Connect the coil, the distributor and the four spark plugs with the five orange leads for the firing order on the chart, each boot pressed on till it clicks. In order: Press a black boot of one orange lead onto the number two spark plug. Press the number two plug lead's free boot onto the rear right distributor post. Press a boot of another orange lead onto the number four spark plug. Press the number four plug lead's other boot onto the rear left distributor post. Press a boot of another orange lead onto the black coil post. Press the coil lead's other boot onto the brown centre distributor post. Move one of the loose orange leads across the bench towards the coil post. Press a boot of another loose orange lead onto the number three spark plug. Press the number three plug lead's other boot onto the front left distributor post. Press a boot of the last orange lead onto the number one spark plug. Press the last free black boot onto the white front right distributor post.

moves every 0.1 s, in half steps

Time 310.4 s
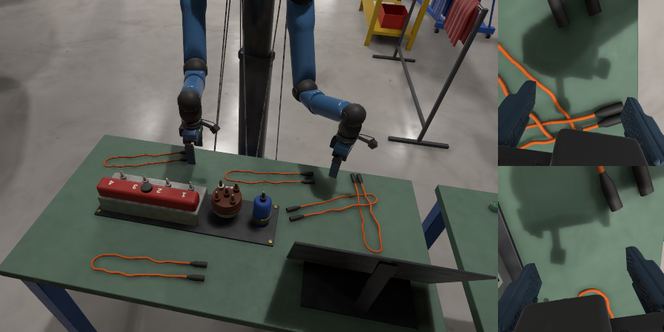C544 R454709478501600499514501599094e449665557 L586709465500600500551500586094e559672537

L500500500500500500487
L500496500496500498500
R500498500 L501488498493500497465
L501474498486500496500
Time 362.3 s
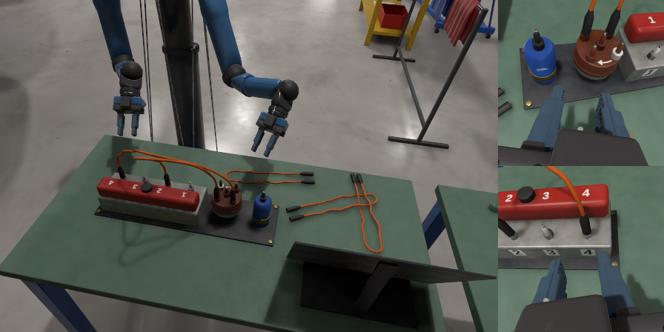C544 R399684473501561421400501500037e368677586 L514684453461562432413501550037e491669554

B507536510
L505504498 B508542512
B509547513
B510552514
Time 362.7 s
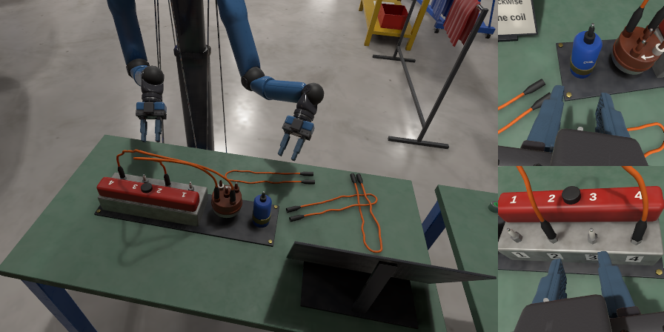C544 R422685465503562421400500496037e386677578 L538684450463562431412500547037e510669550

B510555515
B510558516
B511559516
B512561517
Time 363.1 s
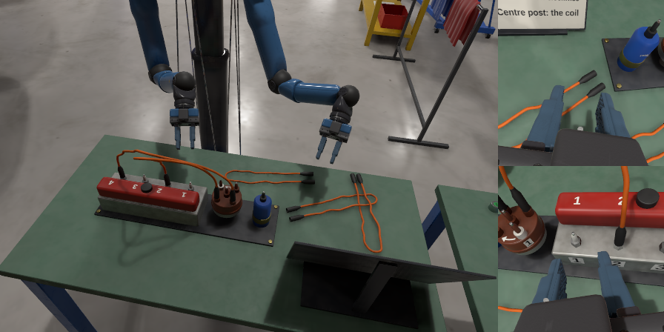C544 R454685457507562422400500491037e412677568 L571684447467562429410500543037e538669546

B511562517
B511560517
B511558516
B510555515
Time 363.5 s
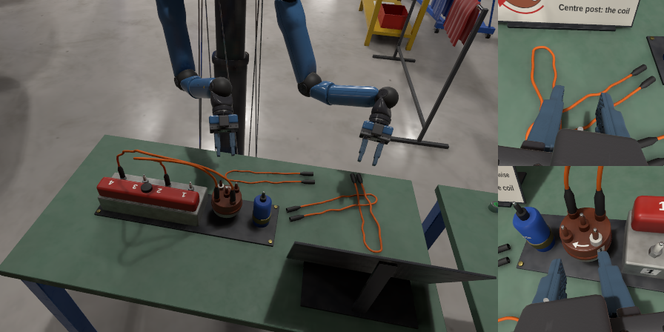C544 R489685450511562422401500486037e441677558 L605684446470562427407500538037e567669543

B509551514
B509546513
B508541511
B507535510
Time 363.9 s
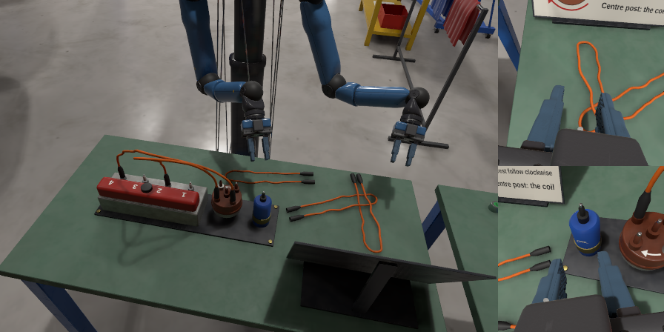C544 R516685446514562423402500482037e463677552 L632685447473562426406500534037e590669542

B506529508
B504522506
B502514504
B501506502
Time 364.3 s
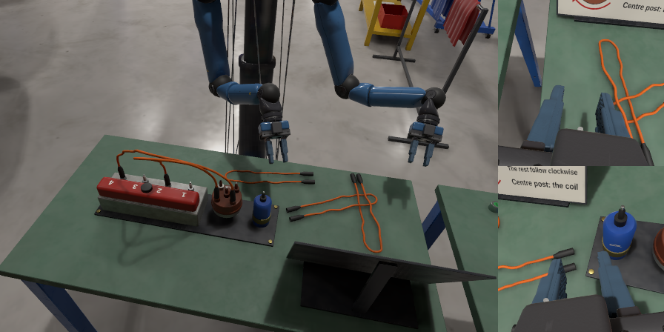C544 R529685444515562423402500480037e474677550 L646685447475562426405500532037e601669542

hold
hold
hold
hold
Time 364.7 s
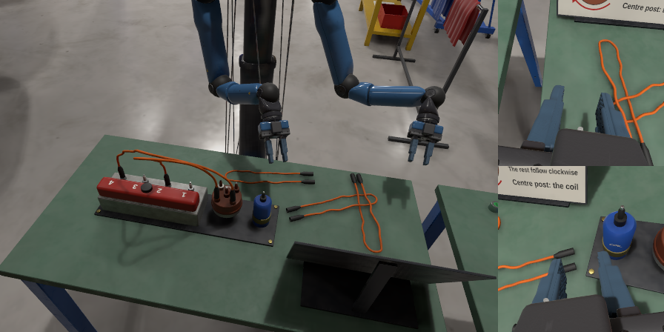C544 R528685444516562423402500480037e474677550 L645684447475562426405501532037e602669542

hold
hold
hold
hold
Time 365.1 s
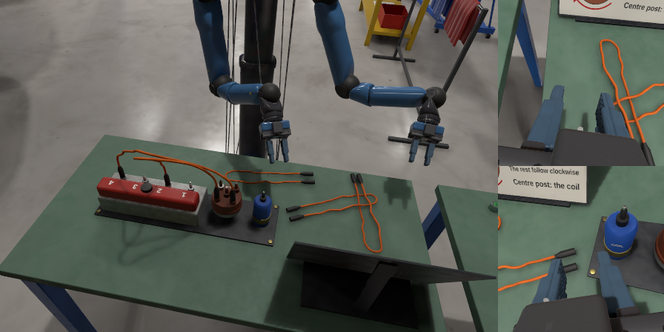C544 R529685444516562423402500480037e475677549 L646684447475562426405500532037e602669542

R494502504504502495500 L490500502503502497500
R493506510510506491500 L482506505509506495500
R489512519520512485500 L468512508515512491500
R483518528528516477500 L456516511522516486500
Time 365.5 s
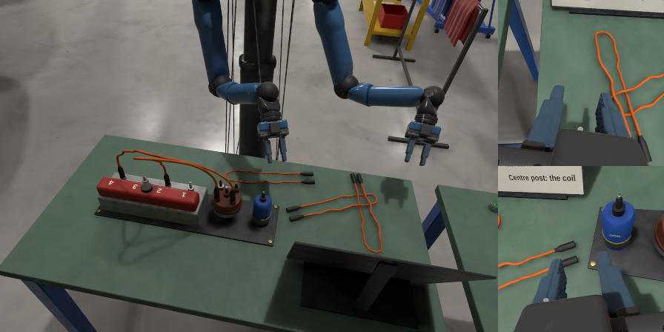C544 R527686447516567427401508485037e474677549 L641686448474567431407502537037e600669541

R477524536535522470500 L441520515529520480500
R473528541543526467500 L428524520533524475500
R472530544546528466500 L420524522535526470500
R473530547547530464500 L420524522532528466500
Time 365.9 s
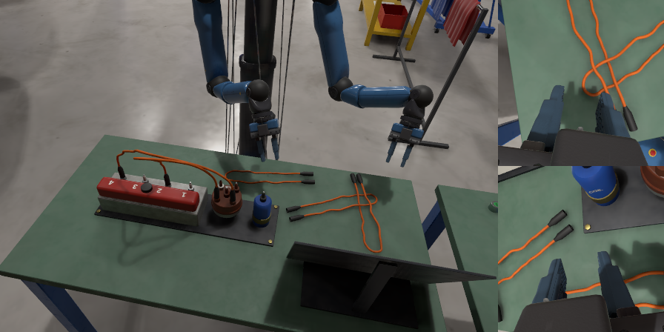C544 R522692455523582447406533510037e472677549 L626691452478586454416508554037e594670538

R474528548549530465500 L421524520528530462500
R474526548548530466500 L421526520525530459500
R475526546548528466500 L424524519521530457500
R475524546548528466500 L426522518519530456500
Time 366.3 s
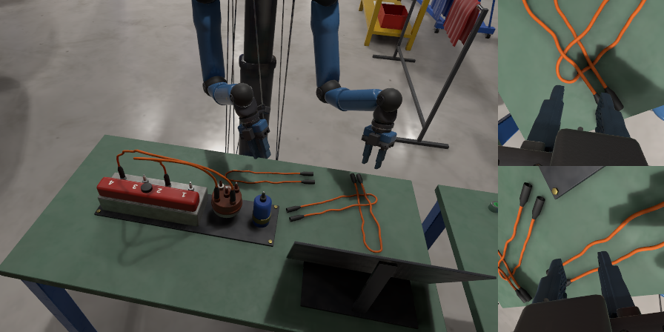C544 R516698466536589472423546545037e468678550 L609697456499597475435519573037e582673538

R475524546548528466500 L427520516518530455500
R476524549548528466500 L427518516518532453500
R477522547548526466500 L429516517518532453500
R475522546548526466500 L430516515518530455500
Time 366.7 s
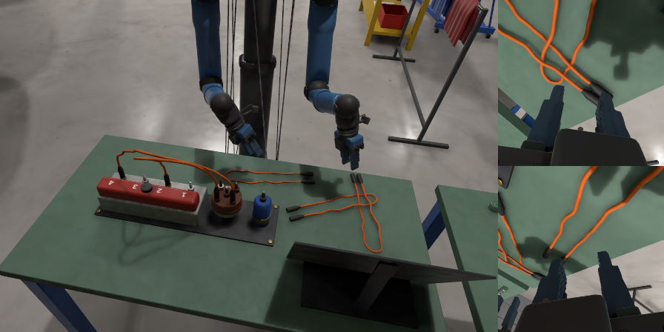C544 R510704476555583495448539576037e464679554 L593701460529595485463525589037e571675542

R475520546548524466500 L431516513518530455500
R475520546545522468500 L432516511518528453500
R478516539539518471500 L429516512517528453500
R484512530532514477500 L429514512514526454500
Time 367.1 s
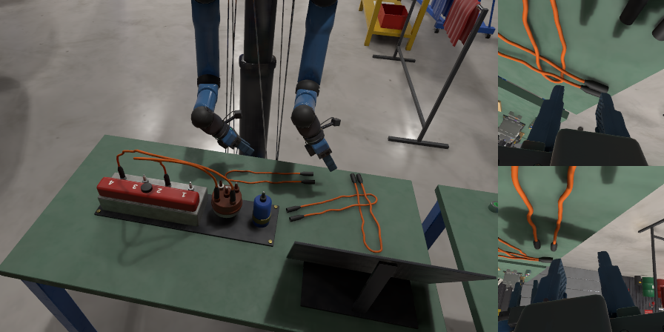C544 R505708486574566510470520593037e461679559 L577704462558580488492520598037e562676545

R488508521523510484500 L436518511514520458500
R494506515513504490500 L446522509514514463500
R498502505506502496500 L460528506515506472500
L473534508513500480500
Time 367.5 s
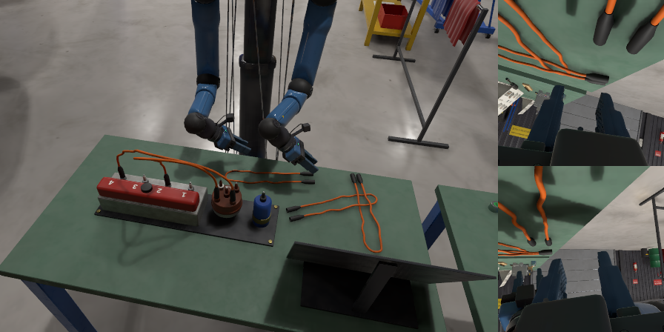C544 R503709489580558513476511597037e461680561 L565709464578562489508509599037e555674542

R500500500500500500500 L484534506512494488500
L496530505509490495500
L501520503505490498500
L501512503504494500500
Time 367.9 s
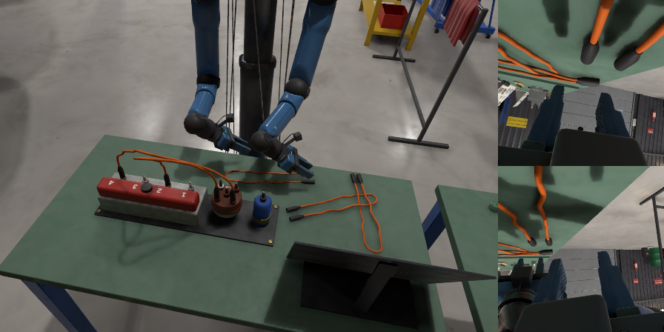C544 R503709489580558513476511597037e461680561 L563716465582557497502501600037e551672537

L499506502
hold
hold
L503508499
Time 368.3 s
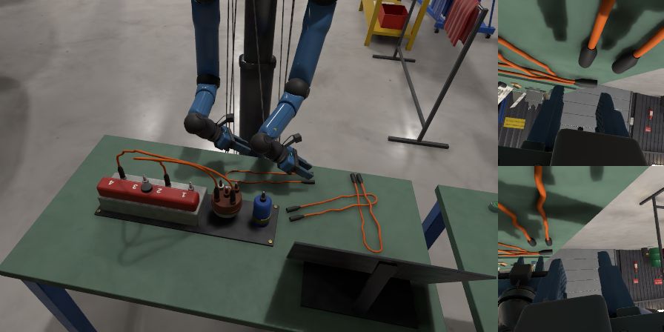C544 R503709489580558513476511597037e461680561 L562716465582557499502500600037e551671536

L506520501500498500497
L509534500
L509542500
L506538501
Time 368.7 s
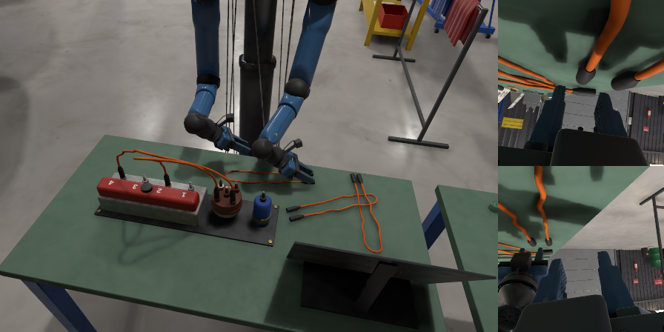C544 R503709489580558513476511597037e461680561 L564723465582557500500500600034e551671535

L504530500499500502500
L500520500
L500512500500500500466
L500506500
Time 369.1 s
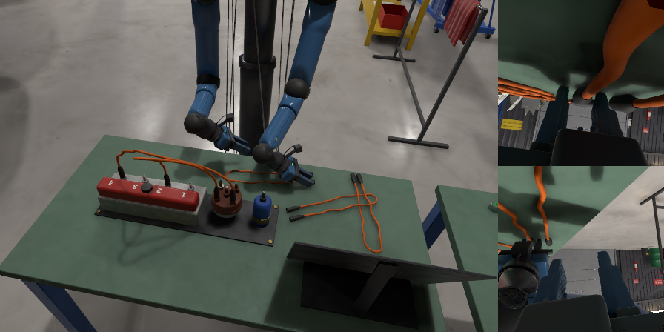C544 R503709489580558513476511597037e461680561 L565728465582557500500500600022e550670534

hold
hold
L500500500
L500490500
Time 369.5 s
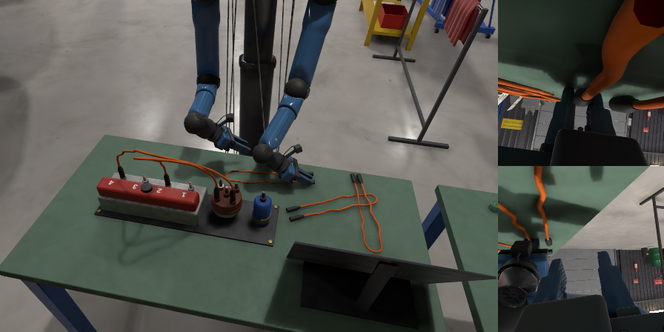C544 R503709489580558513476511597037e461680561 L565728465582557500500500600017e550670533

R503500499 L499476497500500504500
R512500499 L494460489499500513500
R524500495502498501500 L487448479498500523500
R545500492502496501500 L475446463499500541500
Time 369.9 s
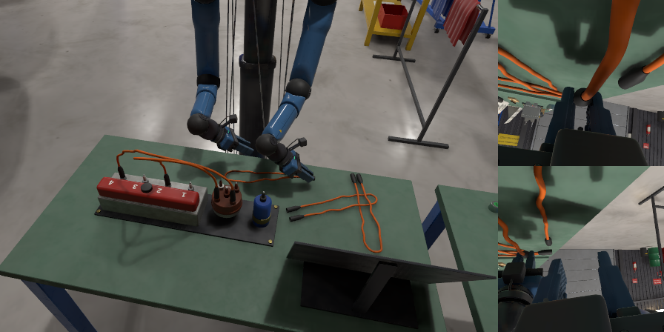C544 R507709488580558515475510596037e461680560 L562719462573569499501501600017e552671535

R564502485504494500500 L464450447501502557500
R581504481504492500500 L460452436499502567500
R593502478504492502500 L456452432499500572500
R597502478505494502500 L453450433498500574500
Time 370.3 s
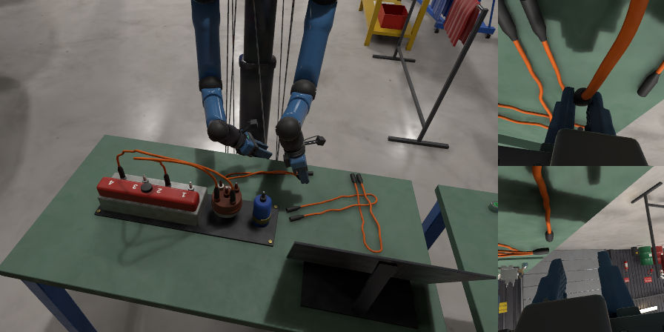C544 R526710484578558521469506595037e464678552 L553708447530595497500503600017e556668526

R597502478506494501500 L452448435499502572500
R597502479504492500500 L454448440500502568500
R595504479504492500500 L460452447499500561500
R585508481504494502500 L471464461499500546500
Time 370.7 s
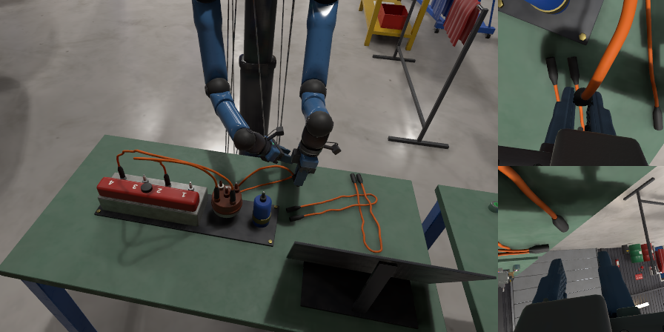C544 R547711480577557529463502593037e472674539 L544697435482598496500504600017e562661515

R574512482504494502500 L482478477500500529500
R551518488 L491490490501500513500
R532520492500498500500
R514518498
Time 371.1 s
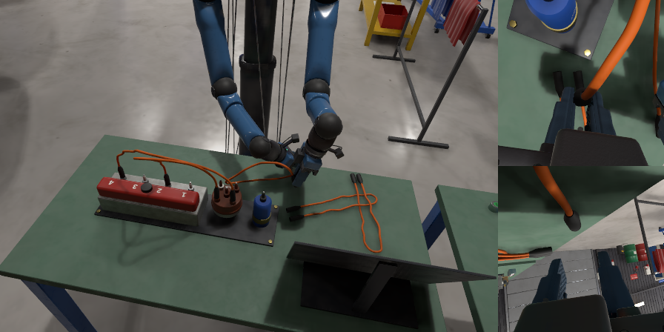C544 R558715477575557532461500592037e479670530 L542695432473596496500504600017e564659512

R503512499
R500508500
hold
R500500500
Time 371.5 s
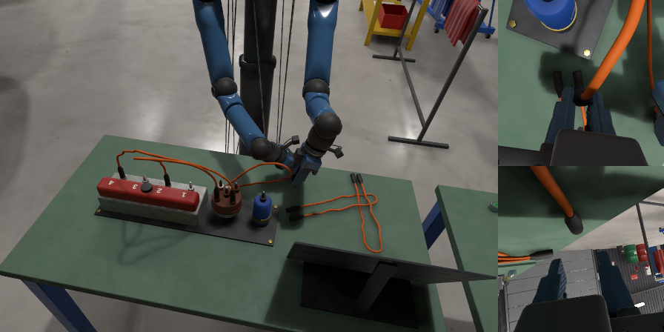C544 R558717477575557532461500592037e479669530 L542695433474596496500504600017e564659512

hold
hold
hold
hold
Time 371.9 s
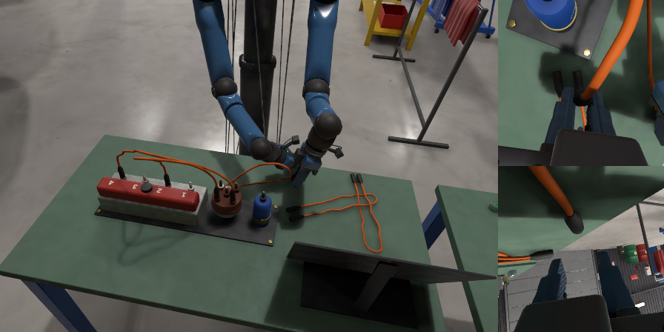C544 R558717477575558532461500592037e479670530 L542695433474596496500504600017e564659512

R501508503
R505520504502498501497
R509532504
R512540503500498500500
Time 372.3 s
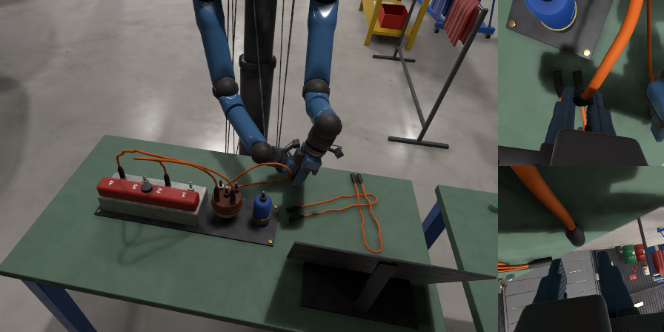C544 R559722478575557533460499592034e480669528 L542695433474596496500504600017e564659512

R507538503
R504530502
R502518501
R500510500
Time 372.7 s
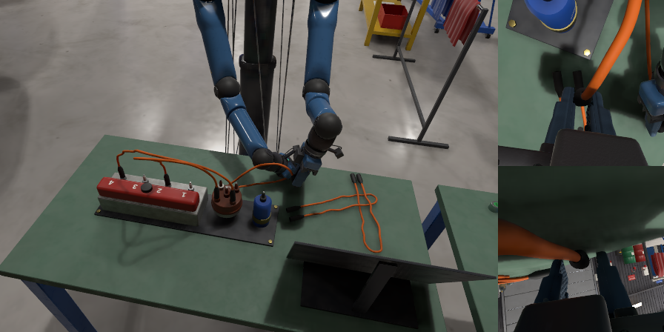C544 R560728478575557533459500591034e482667526 L542695433474596496500504600017e564659512

R499506502
R499502502500500500500
R499502502500500500466
hold
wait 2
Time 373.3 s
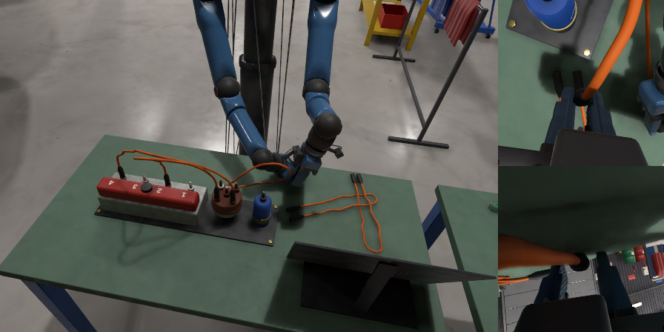C544 R560728478575557533459500591034e482667526 L542695433474596496500504600017e564659512

hold
hold
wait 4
R500502500500500500521
hold
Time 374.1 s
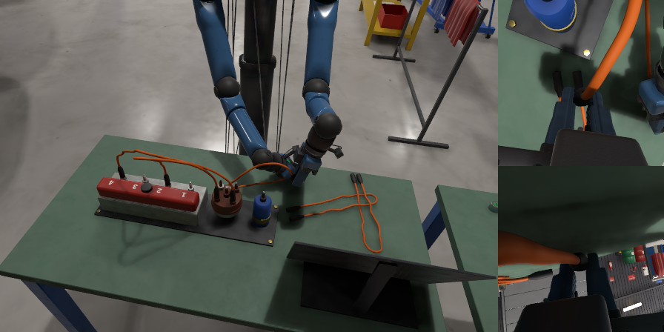C544 R560728478575557533459500591016e482667526 L542695433474596496500504600017e564659512

hold
hold
hold
hold
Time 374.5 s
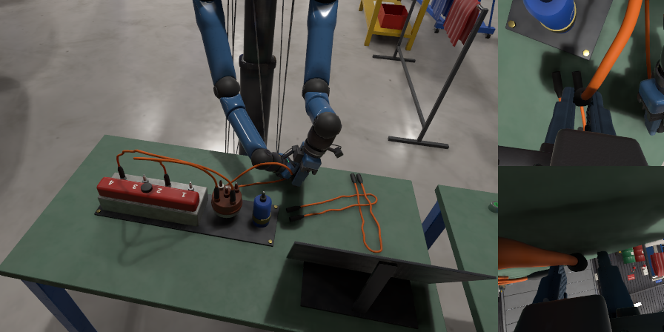C544 R559728479575557534459500591036e482667526 L542695433474596496500504600017e564659512

R503498497
R502492496
R499480497
R496468500
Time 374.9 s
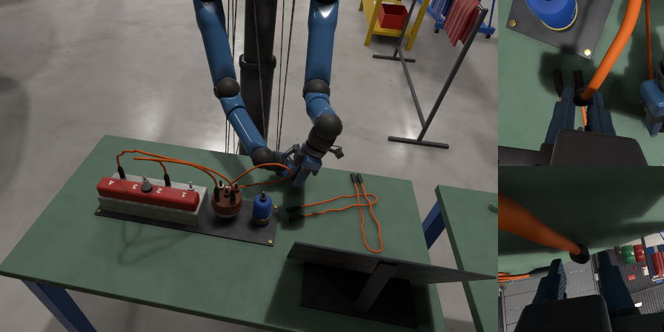C544 R560726478575557533459500591037e482667526 L543695432474596496500504600017e564659512

R494462499
R494460499
R495466498
R496476498
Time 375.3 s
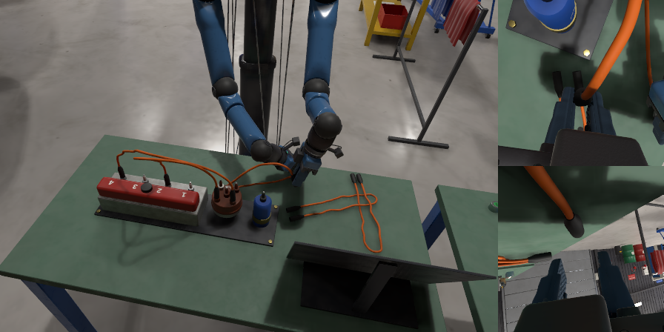C544 R558718478575557533460500591037e480669529 L542695433474596496500504600017e564659512

R498486499
hold
hold
hold
R502508501
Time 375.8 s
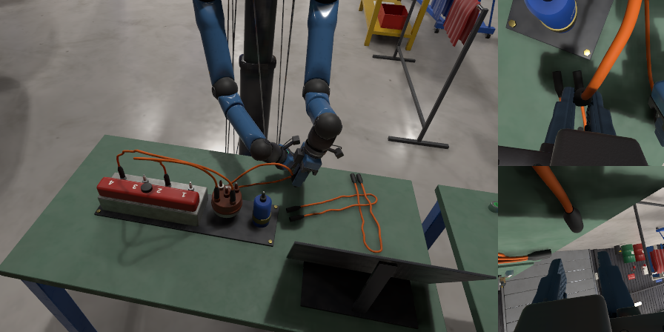C544 R558717478575557533459500591037e480669529 L542695433474596496500504600017e564659512

R502520501500498500497
R501532503
R503540503
R503540503
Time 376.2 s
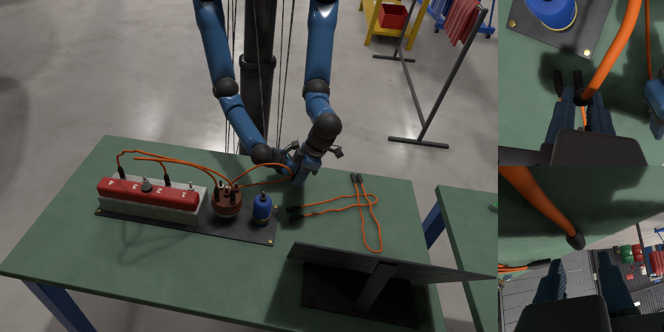C544 R559723478575557534458500591037e481668527 L542695433474596496500504600017e564659512

R500530500
R500520500
R500512500
hold
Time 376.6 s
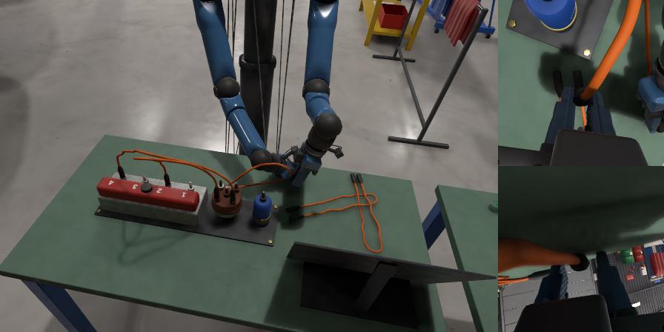C544 R559728478575557534458500591033e482666525 L542695433474596496500504600017e564659512

hold
R500502500499498502467
hold
R500502500500500500500
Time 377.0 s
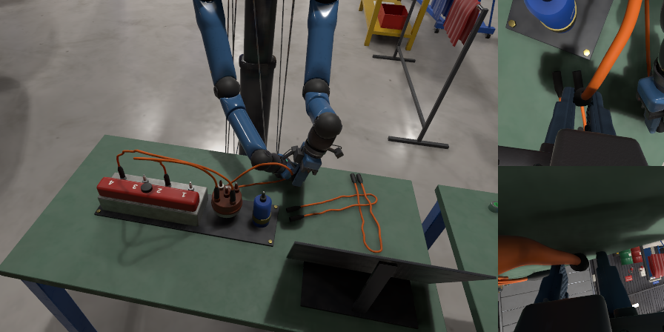C544 R559728478574557535458500591029e482666525 L542695433474596496500504600017e564659512

hold
hold
hold
hold
hold
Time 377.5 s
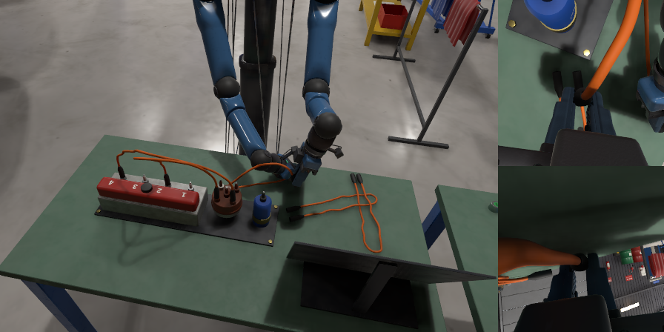C544 R558728478574557535458500591016e482666525 L542695433474596496500504600017e564659512

R502492501 L497496501499496502500
R501482503 L497492503497492501500
R497464501497500501500 L492484508497488501500
R494448499494498499500 L488478512496484500500
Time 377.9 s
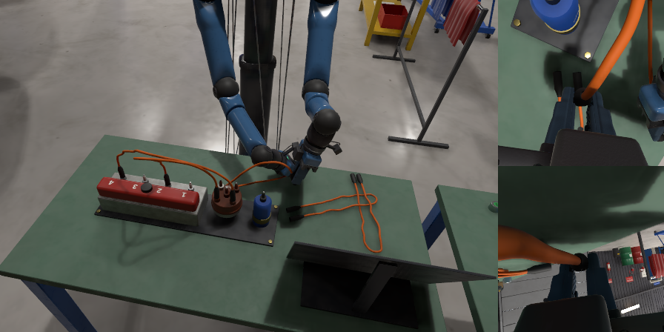C544 R558723478574558534458501591016e481668527 L541693433474596492492506600017e564660514

R484436497485492500500 L485472515493478501500
R472432494473486501500 L479468517492474503500
R459434488462482503500 L479466517491472505500
R447440485453476503500 L479466517493470506500
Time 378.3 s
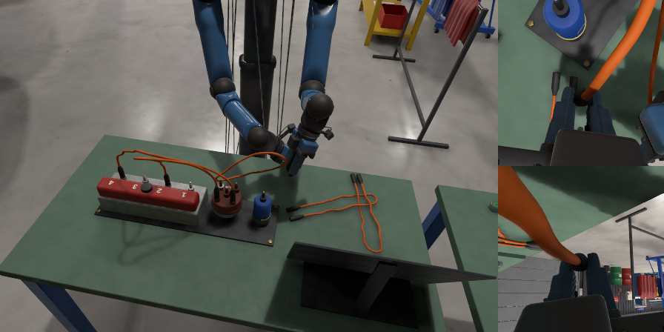C544 R551708476570567526448522583016e477671532 L537686437474595481472512595017e562664519

R438444481443470505500 L479468517493470506500
R433448479439468508500 L479470517492472508500
R430450480440468513500 L478472519494472508500
R428452479438466516500 L481472518496472509500
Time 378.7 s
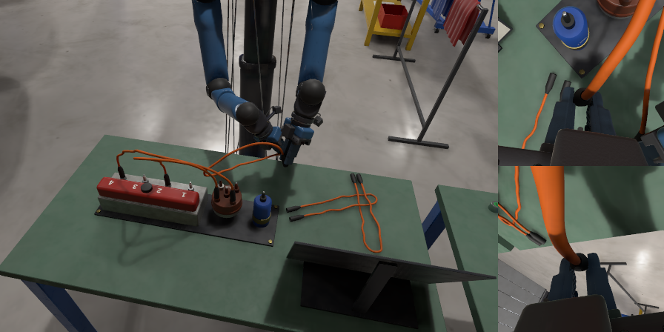C544 R536697471560579508429549551016e473674537 L532679441475592470451514586017e560667525

R427452476439466519500 L481474518498472510500
R425452476442468522500 L480476520498472510500
R424454475444468528500 L480478520498474510500
R422454474444468532500 L478478519498474510500
